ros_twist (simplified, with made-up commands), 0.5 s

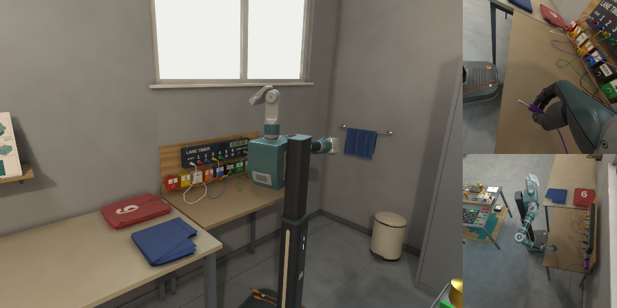R 224 -489 869, -15 3 -99, 67 73 -8, 10, tips 15 35 124, 24 59 125, 6 60 125, -10 42 56, -22 42 51. Base. Camera -601 1145 1556, 59 -76 -26, -79 -61 0

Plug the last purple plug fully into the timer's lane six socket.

twist: {linear: {x: 0.010, y: 0.004, z: 0.044}, angular: {x: -0.04, y: 0.08, z: 0.71}}
gripper: {position: 0.000}
thumb: {thumb_x: 0.000, thumb_y: 0.000, thumb_z: 0.000}
index: {index_x: 0.000, index_y: 0.000, index_z: 0.000}
middle: {middle_x: 0.000, middle_y: 0.000, middle_z: 0.000}
ring: {ring_x: 0.000, ring_y: 0.000, ring_z: 0.000}
little: {little_x: 0.000, little_y: 0.000, little_z: 0.000}
cmd_vel: {linear: {x: 0.000, y: 0.000}, angular: {z: 0.000}}
